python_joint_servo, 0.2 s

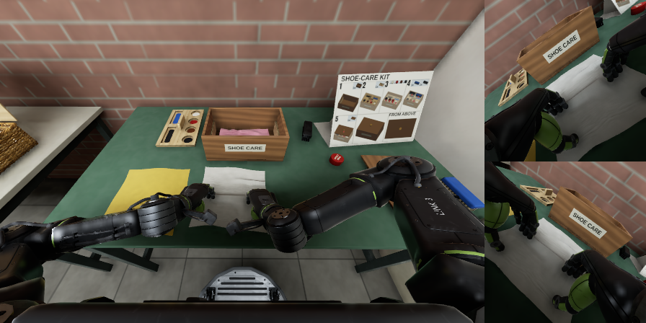R joints 72 30 -107 140 -163 93 -70, 328 -31 19, 9 15 -98, 99 12 11, 50, tips 15 13 124, 21 78 126, 4 78 126, -13 78 122, -28 81 110. L joints 39 52 -69 143 17 -81 75, 346 116 17, 6 -14 -99, -98 16 -8, 54, tips 16 -13 124, 21 -82 125, 4 -82 125, -12 -82 122, -28 -84 110. Torso joints 360. Base. Head 0 49. Camera 99 1 526, 66 0 -75, 0 -100 0
right.servo_j([1.263, 0.522, -1.866, 2.450, -2.848, 1.619, -1.228])
right.gripper.move(0.050)
right.move_thumb(0.015, 0.013, 0.124)
right.move_index(0.021, 0.078, 0.126)
right.move_middle(0.004, 0.078, 0.126)
right.move_ring(-0.013, 0.078, 0.122)
right.move_little(-0.028, 0.081, 0.110)
left.servo_j([0.678, 0.916, -1.201, 2.503, 0.300, -1.406, 1.304])
left.gripper.move(0.054)
left.move_thumb(0.016, -0.013, 0.124)
left.move_index(0.021, -0.082, 0.125)
left.move_middle(0.004, -0.082, 0.125)
left.move_ring(-0.012, -0.082, 0.122)
left.move_little(-0.028, -0.084, 0.110)
torso.move(0.360)
base.move(0.000, 0.000, 0.000)
head.move(0.001, 0.852)

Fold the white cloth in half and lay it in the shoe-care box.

right.servo_j([1.262, 0.523, -1.869, 2.450, -2.854, 1.619, -1.228])
right.gripper.move(0.056)
right.move_thumb(0.013, 0.008, 0.124)
right.move_index(0.021, 0.080, 0.126)
right.move_middle(0.004, 0.080, 0.126)
right.move_ring(-0.013, 0.080, 0.122)
right.move_little(-0.028, 0.082, 0.110)
left.servo_j([0.671, 0.917, -1.206, 2.498, 0.284, -1.399, 1.305])
left.gripper.move(0.059)
left.move_thumb(0.014, -0.009, 0.124)
left.move_ring(-0.012, -0.084, 0.122)
left.move_little(-0.028, -0.086, 0.110)
